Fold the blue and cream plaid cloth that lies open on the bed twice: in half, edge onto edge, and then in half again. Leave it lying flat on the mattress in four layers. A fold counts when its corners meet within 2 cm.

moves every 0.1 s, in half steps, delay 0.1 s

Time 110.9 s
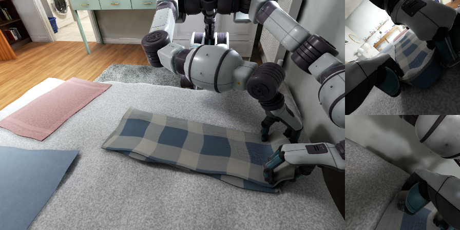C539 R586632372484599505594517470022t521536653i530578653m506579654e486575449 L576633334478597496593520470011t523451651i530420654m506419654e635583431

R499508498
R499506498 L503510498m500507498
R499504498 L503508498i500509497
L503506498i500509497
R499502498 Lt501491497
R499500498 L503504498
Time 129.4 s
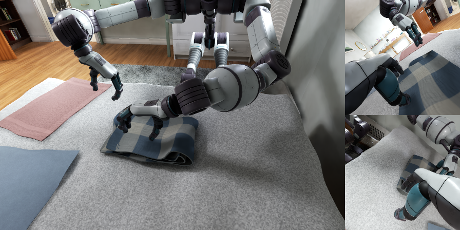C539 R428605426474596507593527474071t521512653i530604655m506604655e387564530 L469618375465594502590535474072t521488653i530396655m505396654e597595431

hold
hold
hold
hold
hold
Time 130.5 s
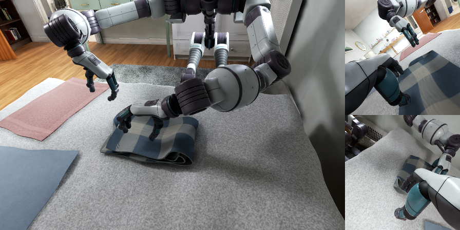C539 R425605419480598505594521473064t521516653i530601655m506600655e388565527 L469619375465594502590535474072t521488653i530396655m505396654e597595431

R473504453486502471500t500503500i500499500
R475506456485504469500t501508499i500496499m500497499
R476506458485504469500t500499500i500499500m500499500
R478508459484504467500t500498500
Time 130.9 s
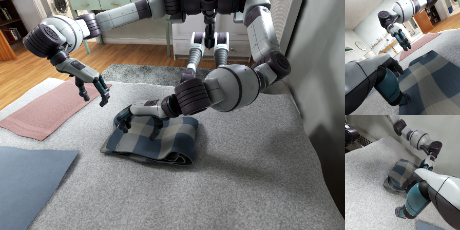C539 R421606409502600496595497470056t522521653i530598654m506597654e390569524 L469618375465594502590535474072t521488653i530396655m505396654e597595431

R480508463484504467500m500501500
R480510463485502469500t500499500
R482510461485502469500
R482512459485504469500e516528478
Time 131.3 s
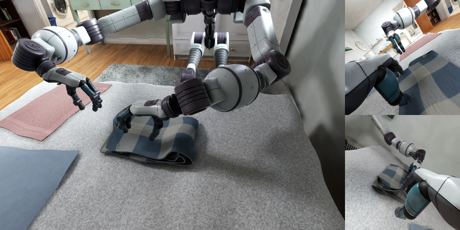C539 R417608400526595485591470470060t521518653i530598655m506598654e392576521 L469618375465594502590535474072t521488653i530396655m505396654e597595431

R482514456485504469500e521528467 L500500500
R481516454485502469500e528532457
R482518449487502472500
R481520444489504478500
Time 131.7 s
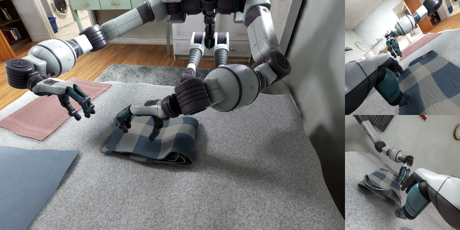C539 R414610390547584475580447473060t521518653i530598655m506598654e398583512 L469618375465594502590535474072t521488653i530396655m505396654e597595431

R484518445493502488500
R489516451
R493510460500500500500
R494508472
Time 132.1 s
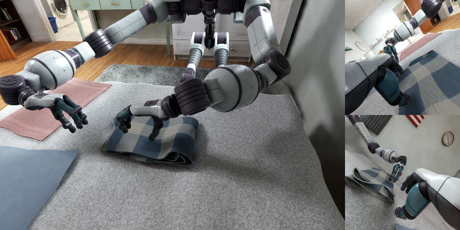C539 R411613379553580472576440474060t521518653i530598655m506598654e408583497 L469618375465594502590535474072t521488653i530396655m505396654e597595431

R497504485
hold
R500498500
hold
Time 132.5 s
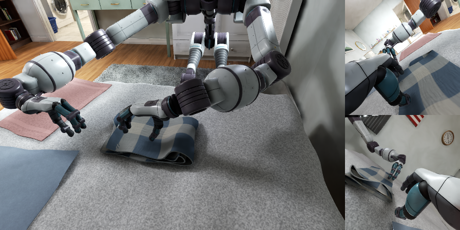C539 R411614377552580472576441474060t521518653i530598655m506598654e410582494 L469618375465594502590535474072t521488653i530396655m505396654e597595431

hold
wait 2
R498498501
hold
hold
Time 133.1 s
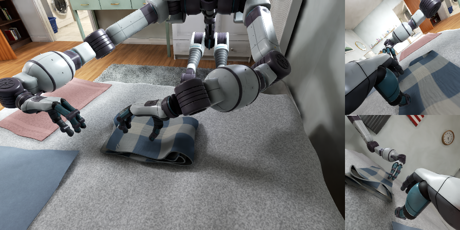C539 R411614377552580472577441474060t521518653i530598655m506598654e409582494 L469618375465594502590535474072t521488653i530396655m505396654e597595431

R500500500
hold
R499498508t500497500i500503500m500503500 L494502499
R496494525501502502500t500494500i500506500m500506500 L483504500502502499500
R494490546502502503500e453506572 L470508503500502497500
R492486563505504506500 L458514504499500498500
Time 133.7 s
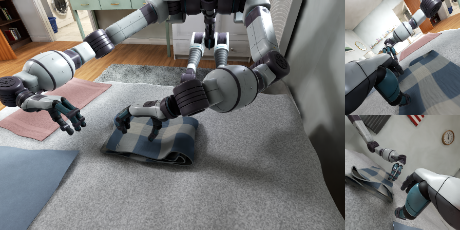C539 R410613381551581472577442473068t521514653i530602655m506602654e404583502 L466619375465594503590534474072t521488653i530396655m505396654e593595431

R496482575508508511500 L452518503497498500500e462494503
R502482583513512515500 L449516505e461494504
R506482590517512517500 L450508507e459494505
R511484589519512519500 L452506508497500502500e460496507
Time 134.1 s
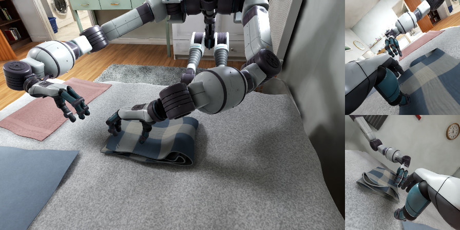C539 R410610397541588475580453463072t521512653i530604655m506604654e391580526 L456622376466594502590534474072t521488653i530396655m505396654e584593432

R514486587517512520500 L453502507
R517488587516512518500 L456500510496498501500
R520492585512510513500 L456500510
R522494573509506508500 L458500511
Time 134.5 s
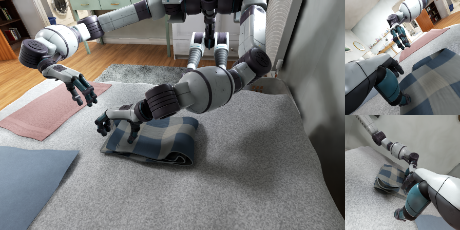C539 R412607416525595483582470451072t521512653i530604655m506604654e384571547 L446623378465594500590534474072t521488653i530396655m505396654e576592433

R519496560506504505500 L460500510498500501500
R517498550 L462500506
R515498541e492476540 L460500507497498502500e472486503
R511500532 L460500507e479476498
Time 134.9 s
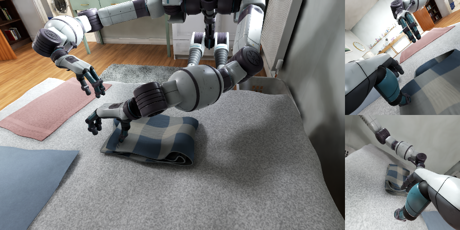C539 R416607429521597485581475448072t521512653i530604655m506604654e382565559 L437623380465594500590534473072t521488653i530396655m505396654e568590435

R507500520 L462500508e476472498
L460500507497500500500e476470501
L462502506e471470501
L462500506498500501500e471472504
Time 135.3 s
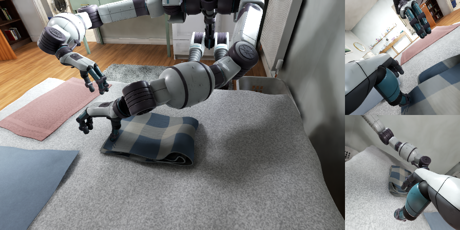C539 R417607432521597486581474448072t521512653i530604655m506604654e382564562 L429623381464593497590534473072t521488653i530396655m505396654e562583435

L462498506498498501500e471474504
L462496508e469472505
L462492508497500502500e469470505
L465484506e470466507
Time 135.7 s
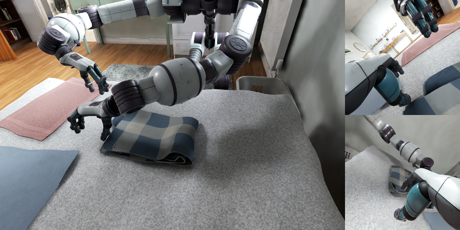C539 R417607432521597486581474448072t521512653i530604655m506604654e382564561 L420623383464593497590534474072t521488653i530396655m505396654e555577436

L470472507497498500500e475464503
L475458506497498500500e486458498
L484448505e495458494
L494442502498500501500e504462492
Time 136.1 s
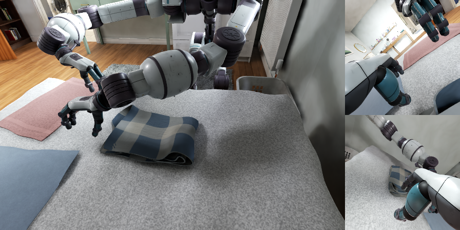C539 R417607432521597486581474448072t521512653i530604655m506604654e382564561 L414616384464593494590534474072t521488653i530396655m505396654e551569436

L502444499e511468492
L504454499498500501500
L504472499
L504488499
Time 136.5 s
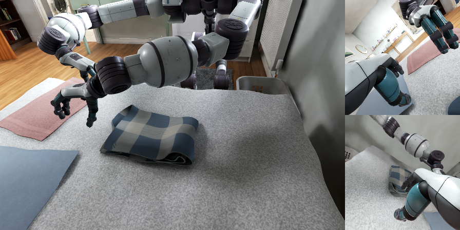C539 R417607432521597486581474448072t521512653i530604655m506604654e382564561 L414605384463593493590534473072t521488653i530396655m505396654e554563434

hold
L500500500
hold
R499500498t500503500i500497500m500497500 L510500497
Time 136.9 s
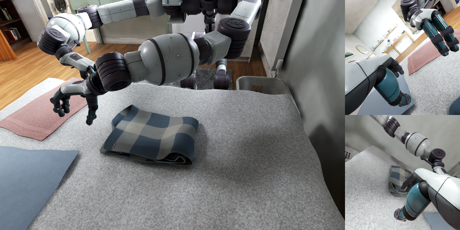C539 R417607432521597486581474448072t521512653i530604655m506604654e382564561 L415604384463593493590534473072t521488653i530396655m505396654e554563434

R500502493t500505500i500499500m500499500 L528496494499500498500
R498502484t501510500i500495500m500497500 L548492487499498496500
R498502477498498497500t500501500i500499500 L564488485500500493500e561484475
R495504466495496494500t500498500 L577488483501500487500e564474475
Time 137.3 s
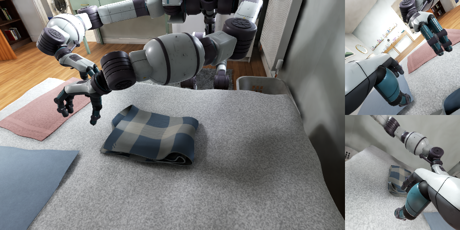C539 R417607430522597486581474448063t522518653i530601655m506602654e382566558 L422603382465593492591532474072t521488653i530396655m505396654e564562430

R492504459490494490500 L586490482501502482500e559466479
R491506447485490483500 L589492479502502479500e551462482
R489510441482488479500 L591494478502500476500e547462486
R491514430481488477500 L591496478501500474500e543464488
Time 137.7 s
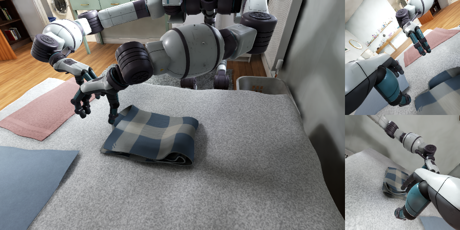C539 R416608420533592479581461456066t521515653i530601655m506601654e384573548 L441601378477597492594520473072t521488653i530396655m505396654e576554425

R492514419481488477500 L592498480501502474500e540468490
R496516411483488480500 L589502479501502477500e541474492
R501518407485490486500 L583504481503502483500e545480494
R505518412489494488500 L574506483502500489500
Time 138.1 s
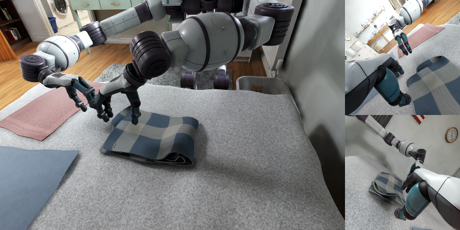C539 R415610402550582472577443470066t521515653i530601655m506601654e393584526 L461601374494599492596504473072t521488653i530396655m505396654e587549423

R506514421492496493500 L564504485501500492500
R506514434e539502422 L550504490
R506510444498500501500e530492436 L540504493
R505508456 L530502493
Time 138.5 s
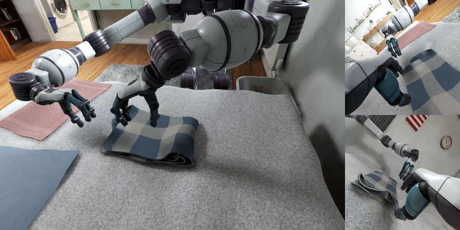C539 R417614386555578469574438475066t521515653i530601655m506601654e402586508 L474603371498600493596500473072t521488653i530396655m505396654e595549422

R505506466 L522502493
R502504479 L513502498
R501502492
hold
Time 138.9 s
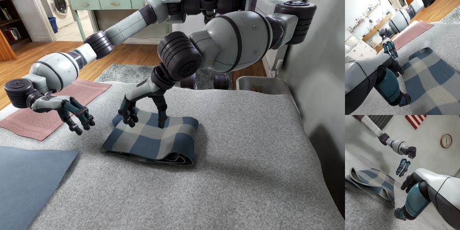C539 R418615380555578469574438475066t521515653i530601655m506601654e405586502 L478603370498600493596500473072t521488653i530396655m505396654e598549422

hold
hold
L502500499
L501500502t500499500i500501500m500501500
R505498504 L500500520e516492501
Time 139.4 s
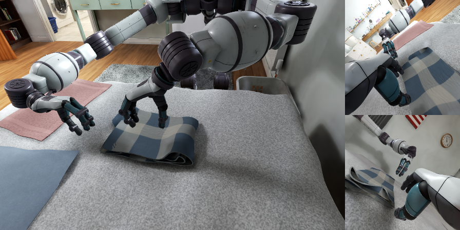C539 R418615380554578469575438475066t521515653i530601655m506601654e405586502 L478603370498600493596500473072t521488653i530396655m505396654e598549422

R514496509501500502500 L498502541e524490499
R521494515502498503500 L498502561e534492500
R527494520505496506500 L498508576503500500500e537496500
R535494521509496508500 L500516587506502501500e534498500
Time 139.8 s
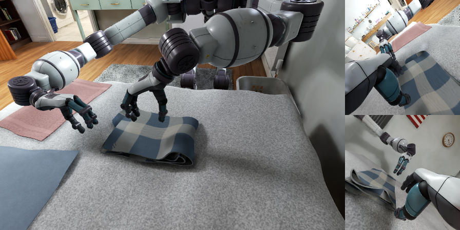C539 R422614383552580471577441475066t521515653i530601655m506601654e402586507 L478604382498600493596500473071t521488653i530397655m505396654e605548422

R542494524512494513500 L497522594507502500500e527502500
R547498527513492515500 L499534593506502498500e523508501
R552500526515490517500 L498542586508500497500e518514501
R550504528514492512500 L499550570507500500500e513520501
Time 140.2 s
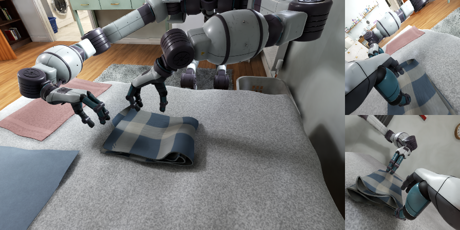C539 R431614389544588482584453474066t521515653i530601655m506601654e399583511 L478610402500600497596500472071t521488653i530397655m505396654e610548422

R549504523509494508500 L497552557506502501500e507522500
R540506520506496505500 L498548541504502499500
R533506515 L500542530
R525506511 L500536520
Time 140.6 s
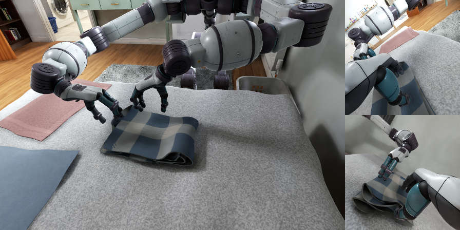C539 R440615393540591488587458474066t521515653i530601655m506601654e397582513 L477621412500600500596500471071t521488653i530397655m505396654e611553422

R519504509 L499526513
R508502504 L499514506
hold
R500500500
